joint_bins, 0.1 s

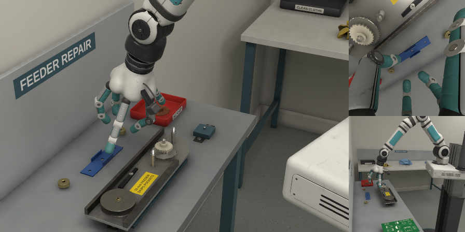R joints -14 33 110 0 19 -3, 623 145 117, 30 8 -95, 90 29 31, 48, tips 0 -32 146, 109 -35 133, 19 26 146, -19 26 147, -112 -36 129. Torso joints 816. Base. Camera -178 808 725, 60 -62 -50, -71 -70 2

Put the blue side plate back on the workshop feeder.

127 128 131 123 116 133 77 128 128 128 128 128 128 128 128 128 128 128 128 128 128 128 128 128 128 128
